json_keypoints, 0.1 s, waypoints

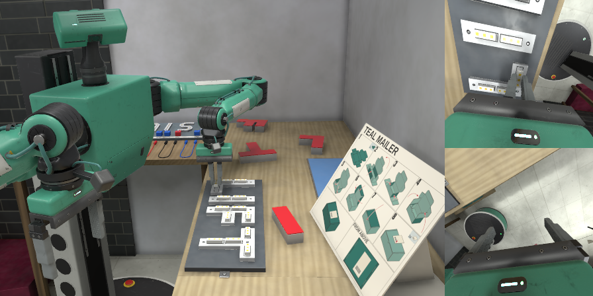R 405 -563 222, 0 0 -100, 0 -100 0, 110. L 380 110 51, 1 0 -100, -96 -29 -1, 11. Base. Camera 862 -1034 606, -35 87 -34, 93 35 -4
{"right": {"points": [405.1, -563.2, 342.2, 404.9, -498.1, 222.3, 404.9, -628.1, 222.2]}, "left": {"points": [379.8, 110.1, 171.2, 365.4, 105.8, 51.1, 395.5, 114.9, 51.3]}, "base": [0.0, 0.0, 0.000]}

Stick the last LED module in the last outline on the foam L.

{"right": {"points": [405.3, -563.0, 342.2, 405.2, -497.9, 222.2, 405.1, -627.9, 222.2]}, "left": {"points": [380.0, 111.7, 158.6, 367.2, 107.4, 38.6, 393.4, 115.6, 38.6]}, "base": [0.2, 0.3, -0.001]}
